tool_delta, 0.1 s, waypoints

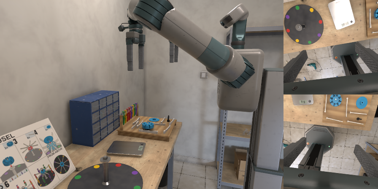R 212 24 1277, 0 100 0, 36 0 93, 128. L -29 52 966, 0 100 0, 36 0 93, 128. Base. Camera 571, 0 19 98, 100 0 0

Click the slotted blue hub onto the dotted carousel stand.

R499498499500500500500 L499498499500500500500 B502496496
